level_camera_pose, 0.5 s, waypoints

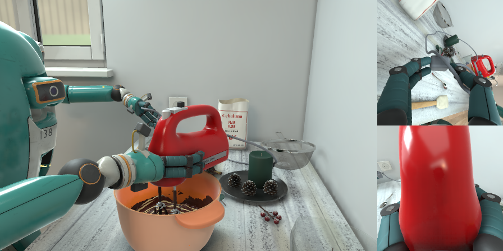R -13 233 603, 67 10 74, 74 -1 -67, 70, tips 0 -43 146, 12 43 147, -12 45 147. L -124 288 1142, 75 34 -56, -7 -80 -59, 33, tips 0 25 144, 12 -25 146, -12 -26 146. Base. Camera 1195, 0 27 96, 100 0 0
R497558401567510574574499433070t500500500i500500500m500500500 L469572536575534444493420441033t500500500i500500500m500500500 B500500500

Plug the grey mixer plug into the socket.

R497558401567510574574499433056t500543486i500466492m500465493 L470564541589511455499403474019t500461479i500532486m500533486
